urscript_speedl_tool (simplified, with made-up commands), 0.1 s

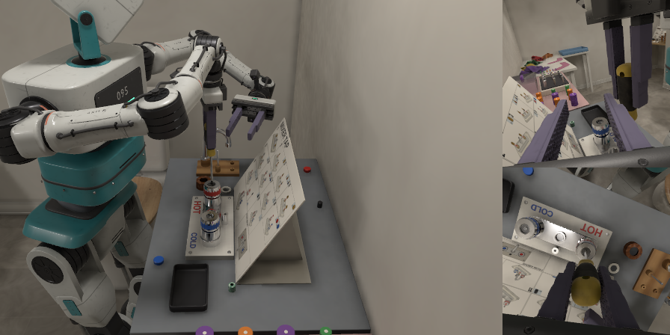R -98 586 1068, -1 100 0, -26 0 97, 32. L -16 573 1092, -29 13 -95, -96 0 29, 52. Base. Camera 840, 2 53 85, 100 -3 0

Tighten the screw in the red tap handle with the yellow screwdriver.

right: speedl(in_tool([-0.002, 0.006, 0.000, -0.01, 0.02, 2.13]), a=5)
right: rq_move(255)
left: speedl(in_tool([0.000, 0.000, 0.000, 0.00, 0.00, 0.00]), a=5)
left: rq_move(151)
set_base([0.000, 0.000, 0.00])
